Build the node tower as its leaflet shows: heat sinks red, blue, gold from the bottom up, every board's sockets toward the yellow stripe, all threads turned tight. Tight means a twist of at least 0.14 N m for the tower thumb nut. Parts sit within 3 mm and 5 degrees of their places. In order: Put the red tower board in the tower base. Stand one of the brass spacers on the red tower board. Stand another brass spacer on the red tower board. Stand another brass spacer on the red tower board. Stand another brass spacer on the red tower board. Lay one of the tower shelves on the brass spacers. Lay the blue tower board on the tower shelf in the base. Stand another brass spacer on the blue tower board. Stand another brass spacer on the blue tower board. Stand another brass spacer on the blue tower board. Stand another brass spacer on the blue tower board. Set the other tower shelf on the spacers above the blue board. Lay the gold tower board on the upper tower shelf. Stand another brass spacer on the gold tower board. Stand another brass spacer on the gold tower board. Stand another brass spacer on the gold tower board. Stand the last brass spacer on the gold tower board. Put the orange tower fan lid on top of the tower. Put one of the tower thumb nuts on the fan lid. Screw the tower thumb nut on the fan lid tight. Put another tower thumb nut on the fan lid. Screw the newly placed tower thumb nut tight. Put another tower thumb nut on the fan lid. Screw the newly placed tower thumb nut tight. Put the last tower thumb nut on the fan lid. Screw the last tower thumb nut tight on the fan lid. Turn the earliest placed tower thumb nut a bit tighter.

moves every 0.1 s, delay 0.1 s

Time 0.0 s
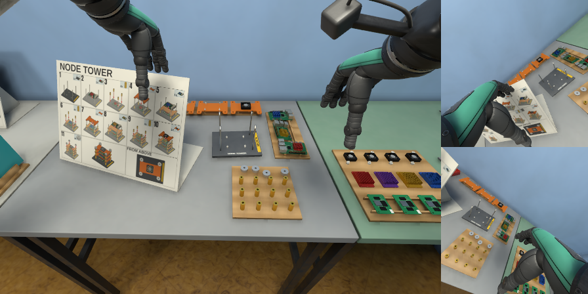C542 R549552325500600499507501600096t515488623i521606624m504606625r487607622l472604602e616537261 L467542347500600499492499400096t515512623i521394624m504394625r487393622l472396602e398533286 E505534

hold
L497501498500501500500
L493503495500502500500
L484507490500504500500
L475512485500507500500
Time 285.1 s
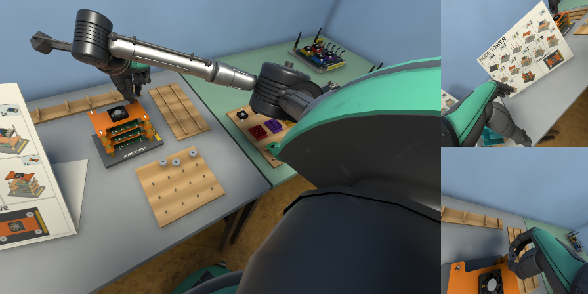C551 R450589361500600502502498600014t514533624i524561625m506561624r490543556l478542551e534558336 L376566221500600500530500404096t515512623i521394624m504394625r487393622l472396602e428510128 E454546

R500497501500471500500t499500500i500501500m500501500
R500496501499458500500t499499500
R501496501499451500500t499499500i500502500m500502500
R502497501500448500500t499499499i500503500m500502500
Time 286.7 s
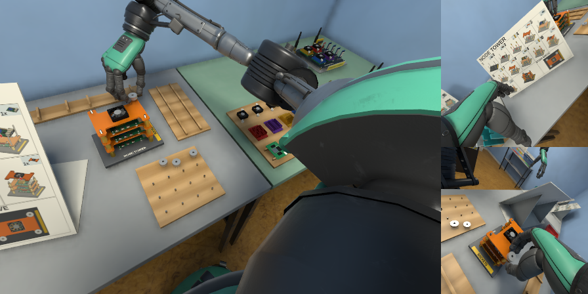C551 R450589361498600497448497414027t515526625i524568625m506567625r490540565l479539559e527550337 L376566221500600500530500404096t515512623i521394624m504394625r487393622l472396602e428510128 E454546

R501500500501486499500
hold
hold
hold
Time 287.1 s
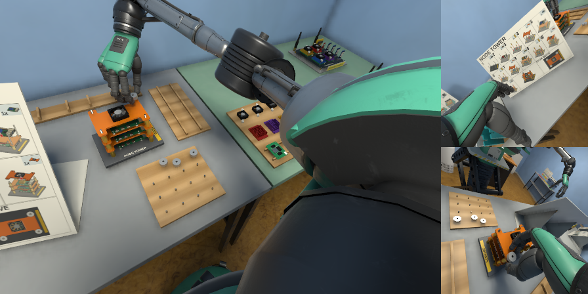C551 R450589361499600497474497403027t515526625i524568625m506567625r490540566l479539559e517547336 L376566221500600500530500405096t515512623i521394624m504394625r487393622l472396602e428510128 E454546

hold
R499500500t500505500i500496500m500498501
Rt500506500i500495500m500496501
R500500500i500495500m500496500
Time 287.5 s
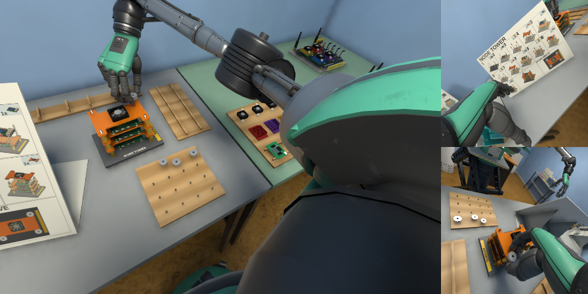C551 R450589362500600498474498404026t515527625i524567625m506567625r490540566l479539559e516547336 L376566221500600500530500404096t515512623i521394624m504394625r487393622l472396602e428510128 E454546

R500500500500503500500t500502499i500499499m500499499
R500500500500516500500t501506498i499498499m500498499r500500499l500500499e521505505
R501500500500531500500t501508498i499497499m500497499r500500497l501500497
R502499500500543500500t501507499
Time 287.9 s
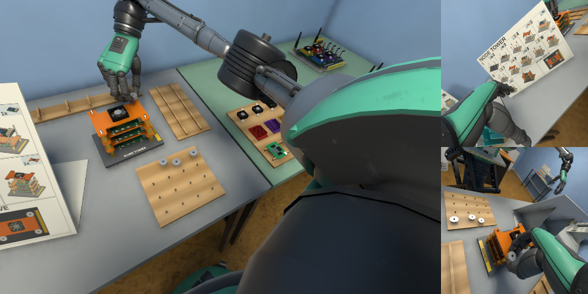C551 R450589362500600498465498407018t515531624i524563625m506564625r490540566l478539559e520547337 L376566221501600500530500404096t515512623i521394624m504394625r487393622l472396602e428510128 E454546

R502498500500550500500t502507498r500500497
R501498499500553500500t502507498i499496499m500498499r500500497l500500498
R501499499500553501500t502508498i499495499m500497499l500500498
R500499499501552501500t502509498r500500497l500500498e544494497
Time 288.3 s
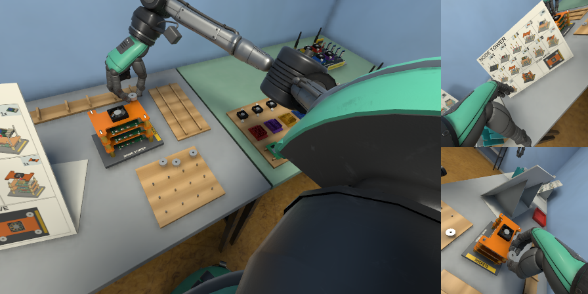C551 R450589362500600499413499450015t514533624i524563625m506562625r490540562l479539556e542553338 L376566221501600500530500404096t515512623i521394624m504394625r487393622l472396602e428510128 E454546

R500498499501551501500r500500497l501501498
R500498499500550501500t503510497i499494498m500497499l500501498
R499499499500550501500t503509497r500501498l500501498
R498499499500551501500t503508498i499494499l500501498
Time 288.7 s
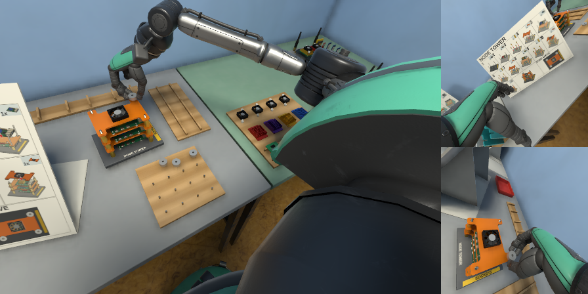C551 R450589361499600500403499523015t514533624i523563625m506561624r490540559l479540553e556551337 L376566221500600500530500404096t515512623i521394624m504394625r487393622l472396602e428510128 E454546

R498499499500552500500i500495499m500499500r500501498
R498499499500553500500r499501499l500501499
R498499499501553500500i500497499r499501499
R498499500501549499500t503507498i499498499r499502500
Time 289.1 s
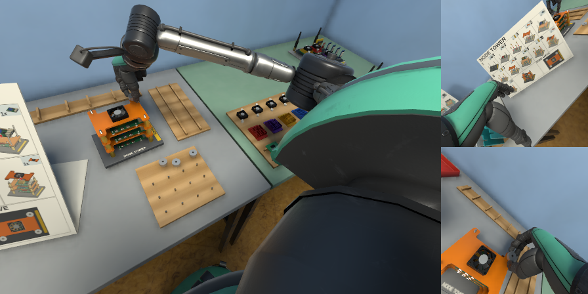C551 R450589361499600500437499577015t514532624i524562625m506561625r491541557l479541551e549554337 L376566221500600500530500404096t515512623i521394624m504394625r487393622l472396602e428510128 E454546

R499499500500543499500t503506499l500500501e458506498
R499500500500528499500t503505499i499499500m500499500r500500501l500499502
R500500500500512499500r500499502
Ri500499500m500499499
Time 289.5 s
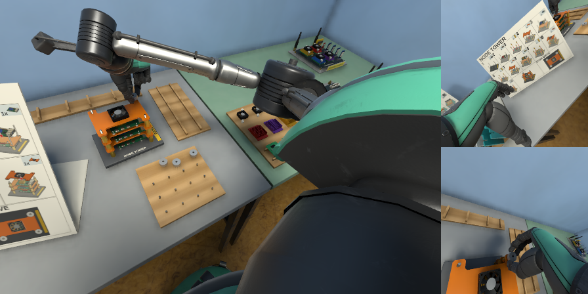C551 R450589361499600502500498600015t514532624i523561625m506562625r490542557l478542552e535557336 L376566221500600500530500404096t515512623i521394624m504394625r487393622l472396602e428510128 E454546

R500500500t503504499i500499500r500500502l501499501
R500500500499499499500t502503499
R500499500500487499500t501501500i500499500m500499500r501500500
R500498501500471500500t499500500i499500500m500500501r500500499l500501499
